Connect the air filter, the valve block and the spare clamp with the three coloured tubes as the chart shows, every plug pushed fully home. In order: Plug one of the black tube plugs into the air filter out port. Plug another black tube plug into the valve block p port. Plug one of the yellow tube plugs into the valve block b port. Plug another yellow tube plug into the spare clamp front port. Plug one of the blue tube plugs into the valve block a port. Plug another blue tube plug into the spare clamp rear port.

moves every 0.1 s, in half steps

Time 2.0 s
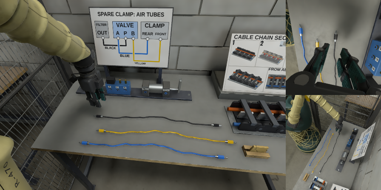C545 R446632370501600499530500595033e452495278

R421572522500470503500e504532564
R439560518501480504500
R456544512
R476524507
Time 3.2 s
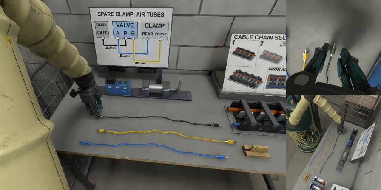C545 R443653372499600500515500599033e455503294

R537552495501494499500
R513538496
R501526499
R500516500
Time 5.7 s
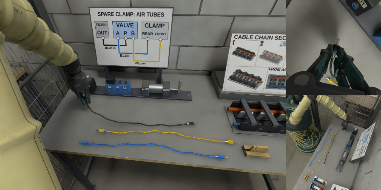C545 R425644386500600500595500530014e446508296

R454510542501566501500e498526538
R467518546501560501500e502532542
R478524546501548501500e507534544
R490528541500528500500e507534541
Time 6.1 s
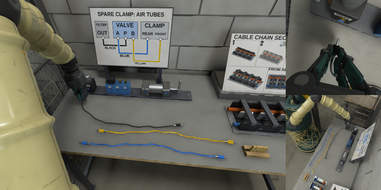C545 R419648396500600500600500490014e446514305

R497526534500510500500e501528533
R500516520e500516517
Re499502504
hold
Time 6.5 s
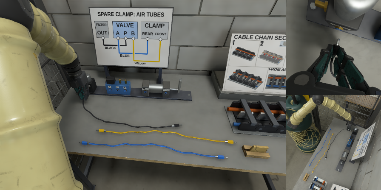C545 R419651399500600500599500488014e446518310

hold
hold
R499500501
R497498506
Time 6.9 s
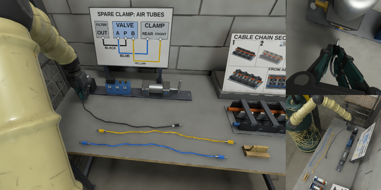C545 R419651400500600500599500488014e446518310

R494498508
R494500508
R496500510
R497498508501500501500
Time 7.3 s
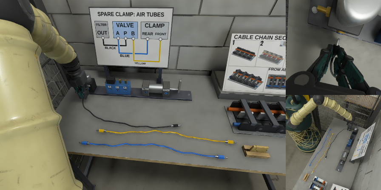C545 R418651402500600500599500488014e446519311

R497498508
R499498507
R500500508
R501500510
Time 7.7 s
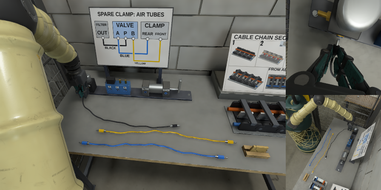C545 R417651404500600500599500488014e446520312

R501500510
R501498510
R500498511
R503498514
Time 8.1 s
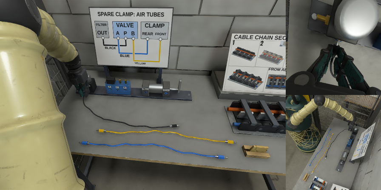C545 R418651406500600499599500488014e446522314

R503498514
R501498513
R501498513
R501498516
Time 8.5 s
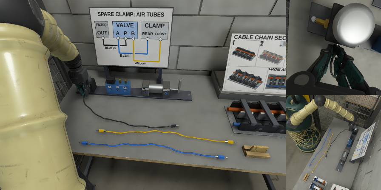C545 R418651407500600499599500488014e447523315

R503498517
R503498517
hold
hold
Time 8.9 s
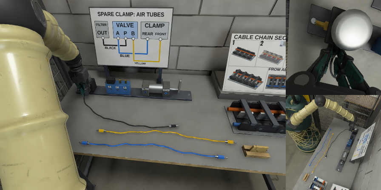C545 R418651408500600499599500489014e447524316

R500498503
R499498496
R500498494
hold
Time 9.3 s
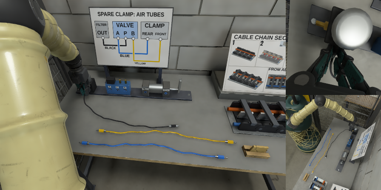C545 R418651408500600500599500489014e447523315

hold
R500498497500502500518
R500496500
hold
R500490500
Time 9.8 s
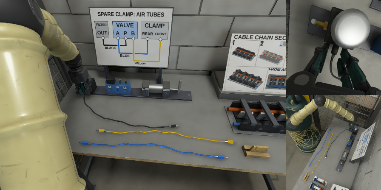C545 R418651408499600500599501488032e447523315

R502466487499500499500
R510440470
R543440455500506500500
R580454450500514500500
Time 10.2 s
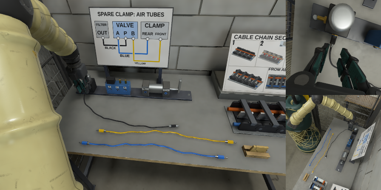C545 R422641402500600500599500486032e449515307

R605478450499524499500
R614496453499534499500
R616504456500540500500
R618506457499542501500
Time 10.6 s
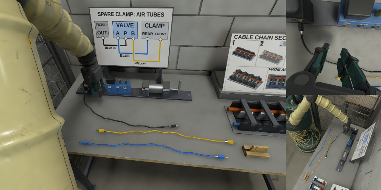C545 R445638392500600501593500464032e458506299

R618506457499540499500
R618506457499540499500
R616506456499540499500
R616504456499540499500
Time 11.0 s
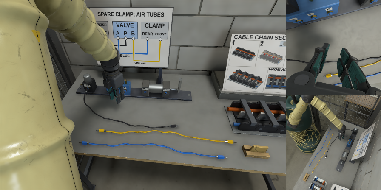C545 R471640383500600500578500437032e466501294

R618506457499540499500
R615506457499540499500
R615504457500540497500
R618504457500540497500
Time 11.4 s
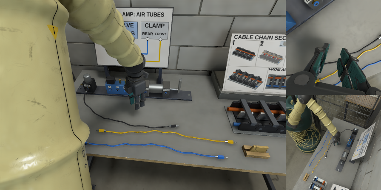C545 R496641373500600500555500417032e474499291

R616506456499540499500
R616508459499540499500
R616508459500540497500
R615508457500540497500
